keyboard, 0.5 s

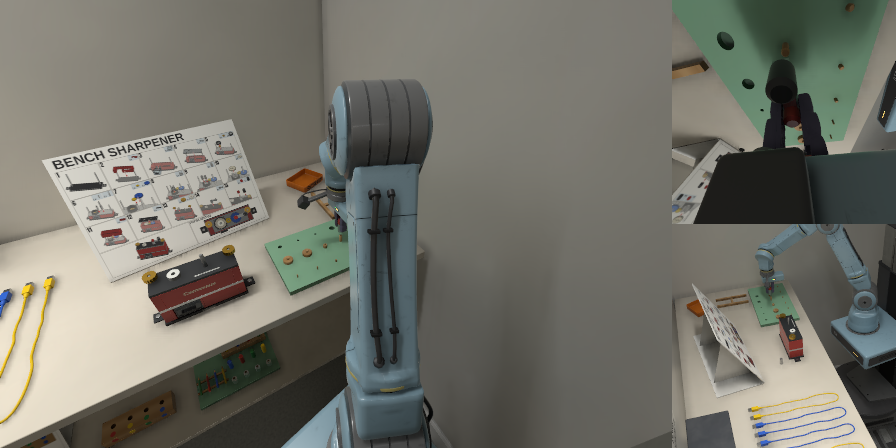R 9 478 583, -1 100 1, 49 1 -87, 15. Base. Camera 549, 0 64 77, 100 0 0

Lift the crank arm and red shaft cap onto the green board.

> d1 f26 s2 x9
